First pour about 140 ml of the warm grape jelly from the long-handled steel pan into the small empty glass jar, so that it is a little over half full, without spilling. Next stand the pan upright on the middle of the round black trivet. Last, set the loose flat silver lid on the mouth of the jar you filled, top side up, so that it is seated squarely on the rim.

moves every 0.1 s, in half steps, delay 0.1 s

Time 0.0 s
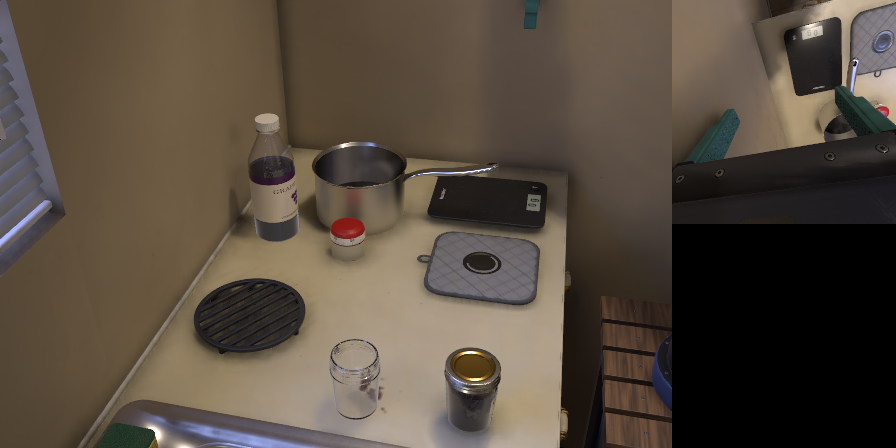C533 R584608587500600500472500404110e626525471

hold
R494504496
R485512492501500502500
R465528484502500504500
R444546472502500508500
R423564462504500512500
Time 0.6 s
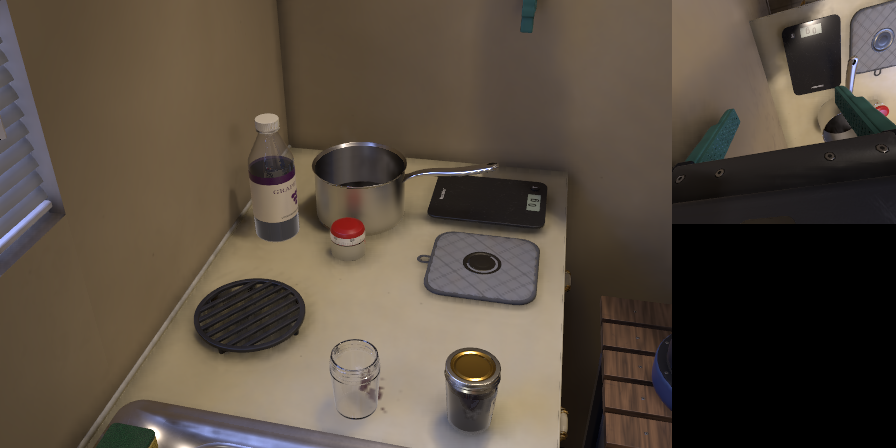C533 R581611585499600501472500404110e626525470

R413574456504500513500
R407580452504500513500
R403580452504500513500
R402582450503500514500
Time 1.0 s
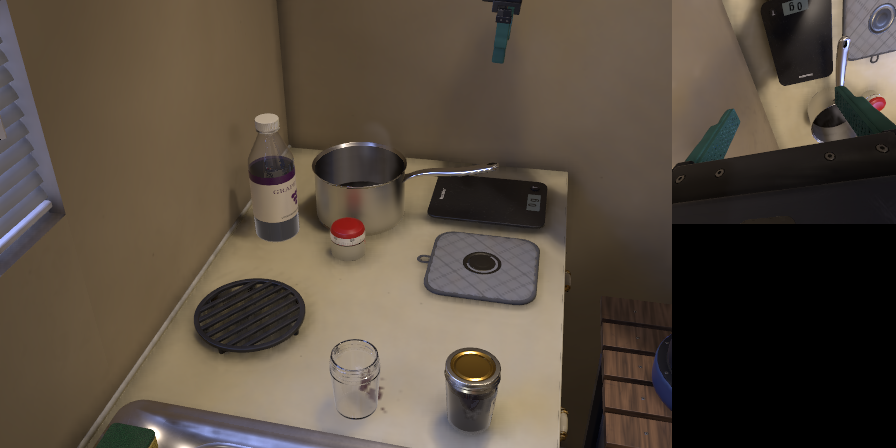C533 R564625577491600503472500404110e624525470

R402580450503500514500
R402582450503502514500
R402582450504502513500
R405578453504500513500
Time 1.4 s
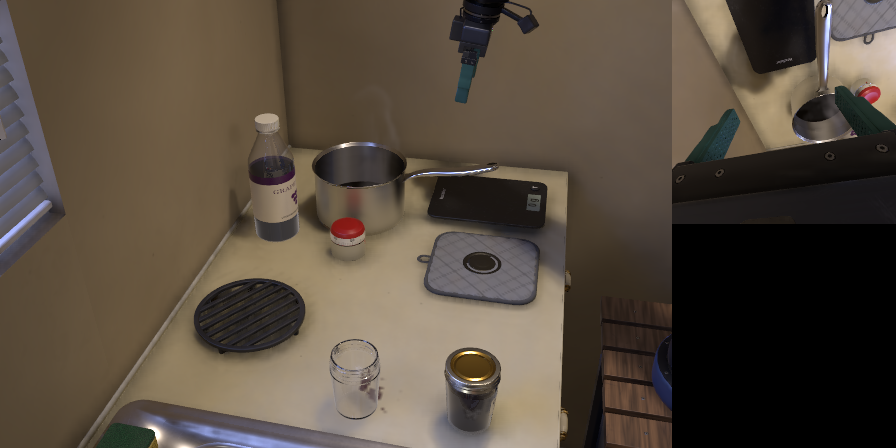C533 R549638569484599505472500404110e618526471

R412572457504500513500
R429560464504500512500
R446544473502500508500
R470526484
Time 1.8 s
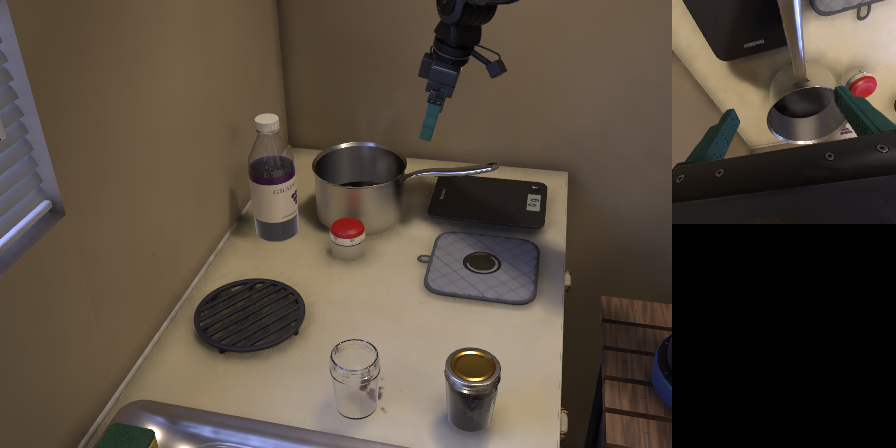C533 R534650562477597507472500404110e611527472

hold
hold
hold
R499502498501500502460
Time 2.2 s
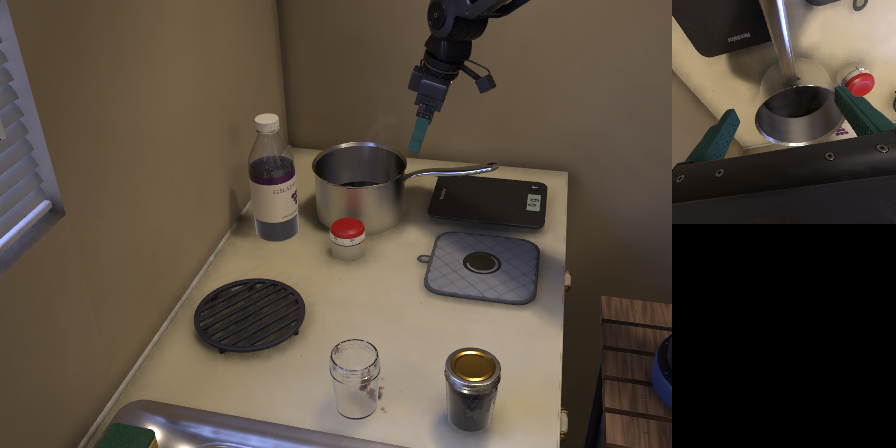C533 R532652561476597507472500404110e610528472

R498512496501500502460
R498528492500500500460
R496554487500500500460
R494578483500500500465
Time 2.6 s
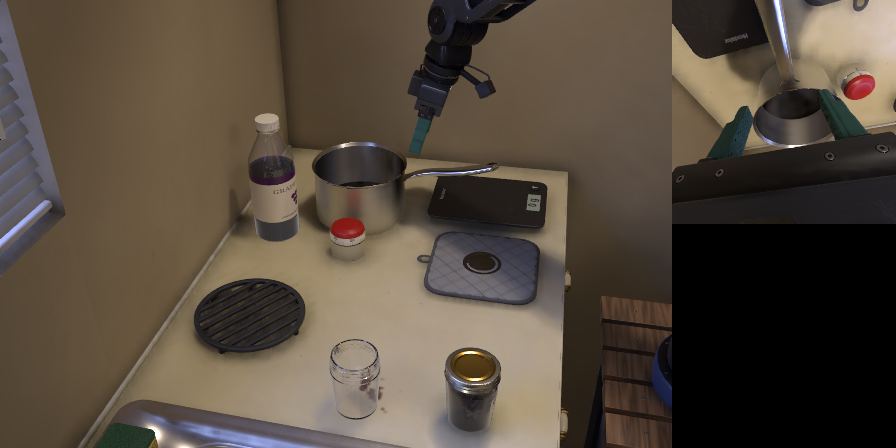C533 R531656559475597508472500404070e608528473

R489590487
R486592494
R481588498
R479584503
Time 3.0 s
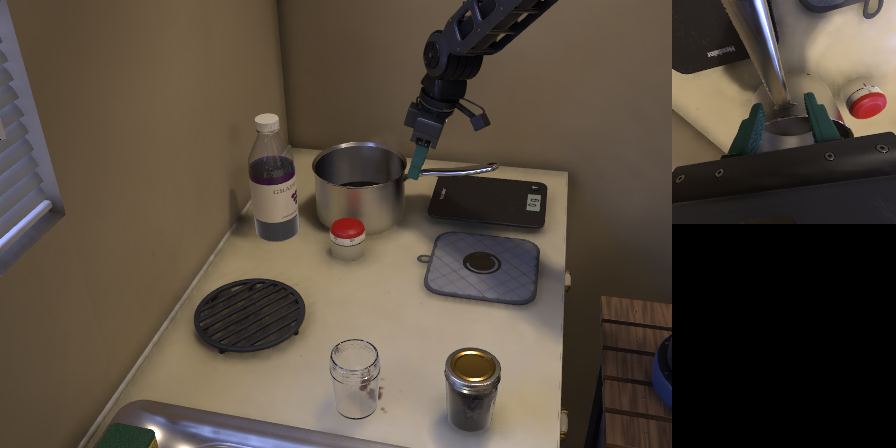C533 R529672558475597507472500404042e599531478

R482570504
R487556504
R489540501
R492528502
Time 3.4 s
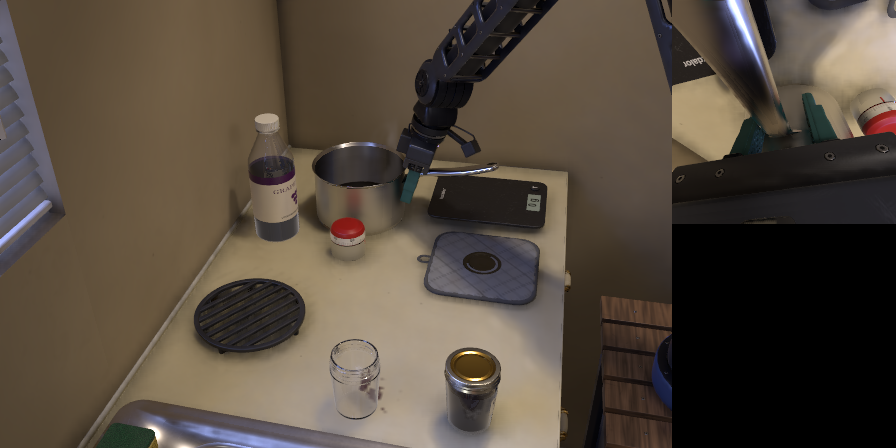C533 R526683559475597508472500404042e591535484

R496516500
hold
hold
R498500501500500500460
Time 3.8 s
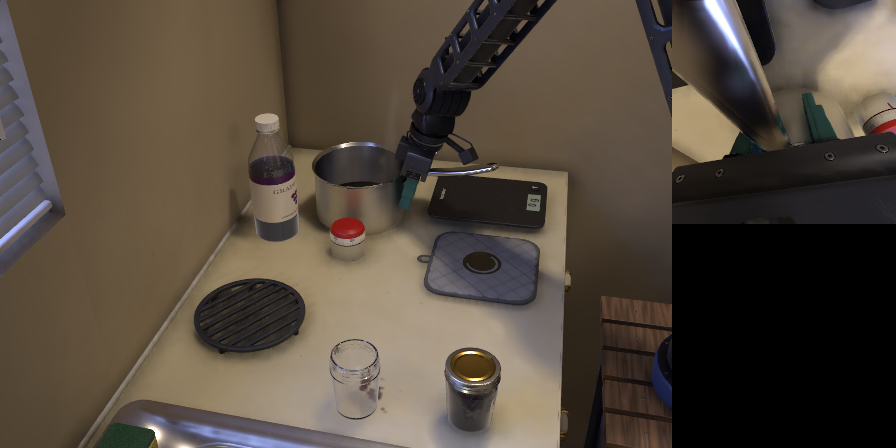C533 R526685559475597508471500404042e589536485

R498498501500500500460
R498498501500500500460e496500496
Re496500496
hold
R499500498500498500476
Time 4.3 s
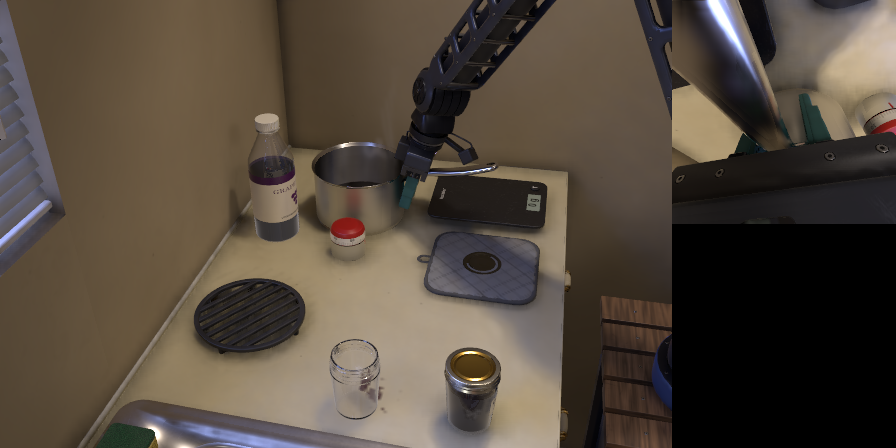C533 R526685559476597507471500404021e589536484

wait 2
R500494500500500500500
R500488500
R500476500
R500464500501500502500
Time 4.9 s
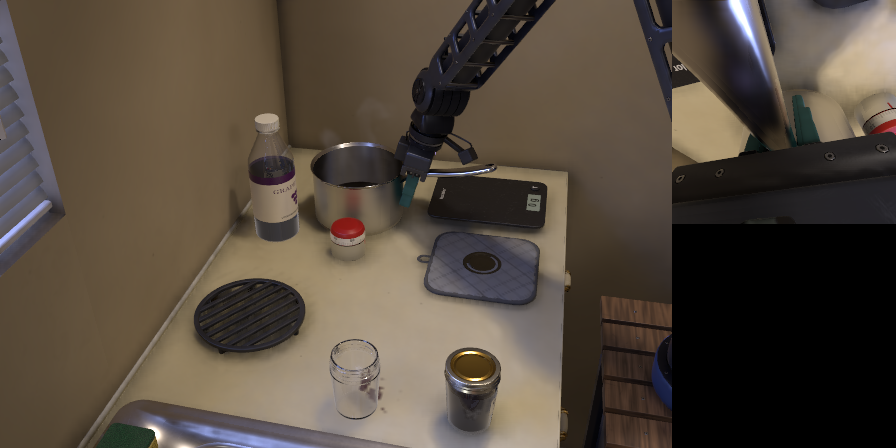C533 R526684559476597507471500404021e588536484

R500452500
R498446501
R500442500503500510500
R499450498
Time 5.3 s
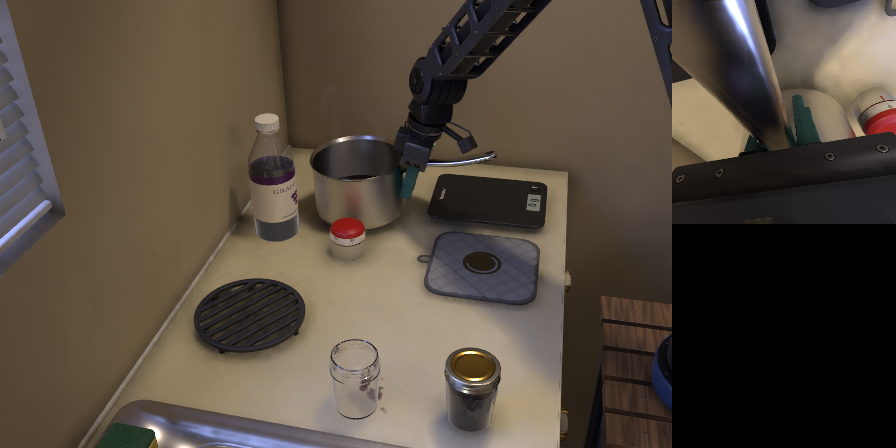C533 R526678559478597507471500404021e592534480

hold
R500482500
hold
hold
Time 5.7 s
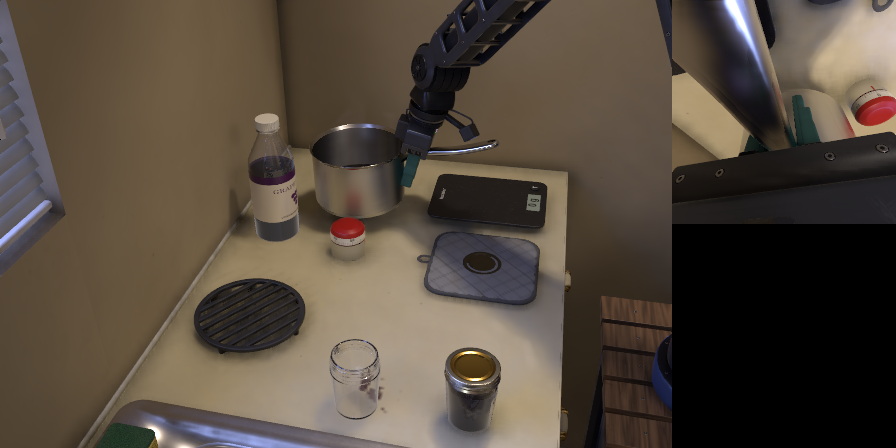C533 R526674558478597507471500404021e594533479

R498490501503500510500
R498488501
R500480500503500510500
R500466496503498510500
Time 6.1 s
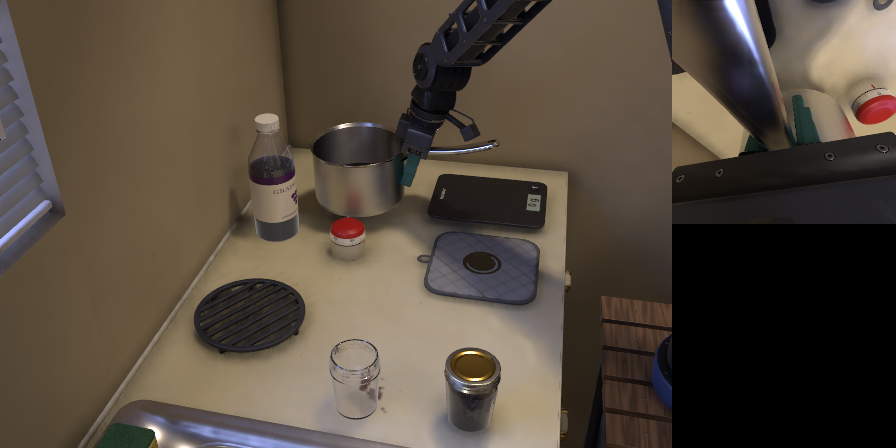C533 R526673559476597507471500404021e595533479

R504444485502494508500
R507426474503486505500
R514424455500476500500
R520430441501468497500
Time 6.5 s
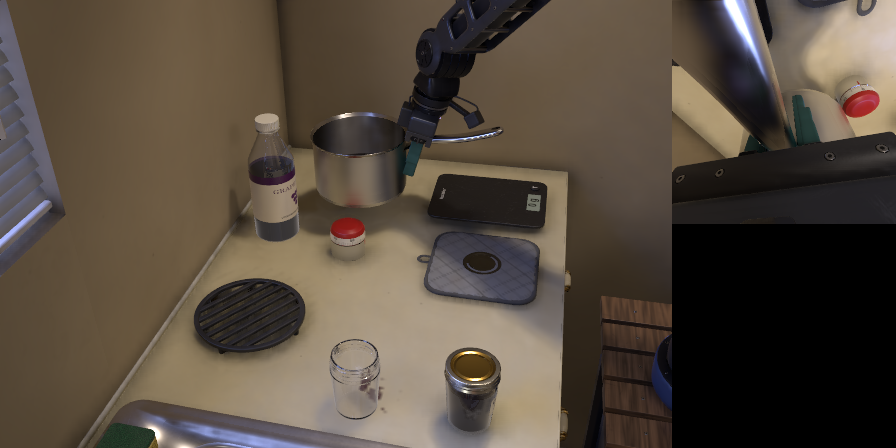C533 R527664555477597505479500402021e603530475

R521444429502464495500
R521454425501462493500
R518462424501462493500
R516464425501462493500
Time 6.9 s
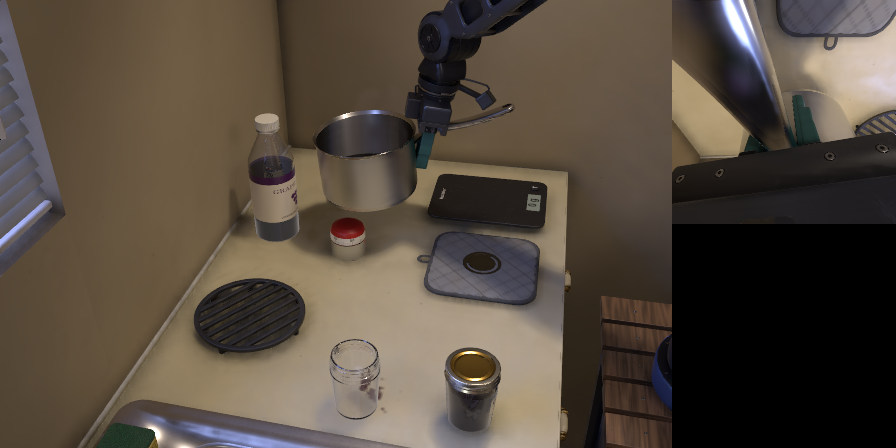C533 R531656543484599500501501400021e613527469

R514464424502462495500
R512464425504462494500
R509464424504462494500
R507466425503462492500
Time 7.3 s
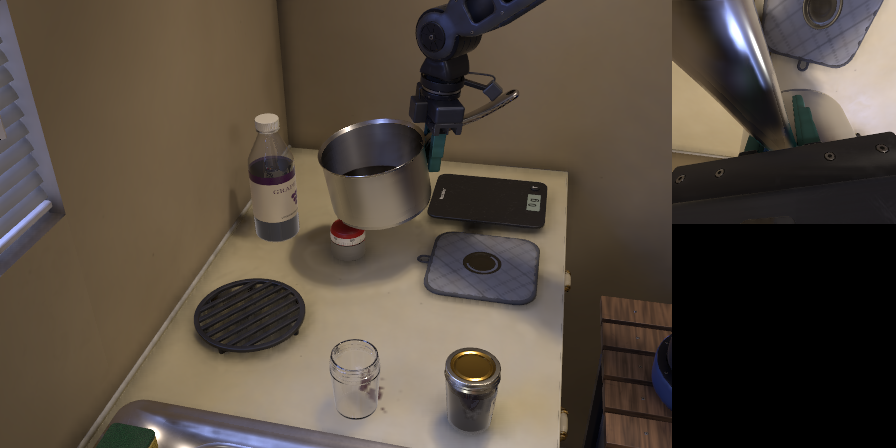C533 R534651530493600500524502403021e621525465

R507466423504462494500
R503466420504462494500
R502464419504462494500
R499466418504462494500
